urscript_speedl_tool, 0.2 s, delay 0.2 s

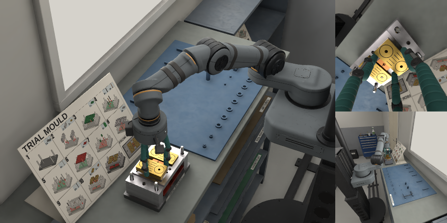R -52 1214 1098, 3 100 4, -48 5 -88, 65. Base. Camera 1331, 0 67 74, 100 1 0

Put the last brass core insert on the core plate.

speedl(in_tool([0.001, -0.001, 0.015, 0.00, 0.00, 0.00]), a=5)
rq_move(152)
set_base([0.000, 0.000, 0.00])
